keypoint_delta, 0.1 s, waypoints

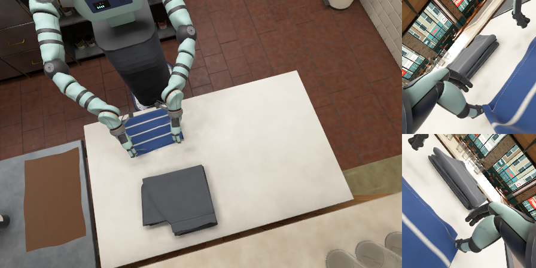R -353 1032 236, 6 99 -13, 39 -15 -91, 42, tips 12 12 104, 18 66 105, 3 67 105. L -149 1016 295, 1 99 -15, -11 15 98, 41, tips 13 -13 104, 18 -67 105, 3 -66 105. Base. Camera 1943, -4 96 28, 100 4 0

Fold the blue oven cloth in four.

R500500506498501504502499496t500498500i500502500m500502500 L496500506500501504500499496t500503500i500498500m500498500 B500500501
